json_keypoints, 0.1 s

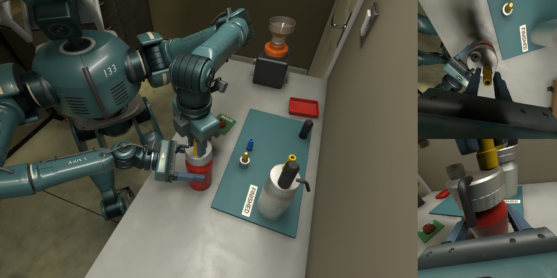R 447 200 939, 43 88 -23, 90 -44 0, 74. L 463 187 1050, 0 0 -100, 98 18 0, 27. Base. Camera 791 58 1502, -57 28 -77, 44 90 0
{"right": {"points": [395.7, 95.4, 966.6, 404.4, 221.1, 939.3, 489.3, 179.8, 939.5]}, "left": {"points": [462.9, 187.3, 1170.2, 486.1, 191.2, 1050.2, 439.5, 182.5, 1050.2]}, "base": [0.0, 0.0, 0.000]}

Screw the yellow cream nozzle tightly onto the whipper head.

{"right": {"points": [395.3, 96.1, 964.7, 408.9, 219.3, 936.7, 483.6, 183.1, 937.1]}, "left": {"points": [462.9, 188.7, 1169.2, 481.1, 203.5, 1049.2, 444.8, 173.0, 1049.2]}, "base": [0.1, 0.0, 0.000]}
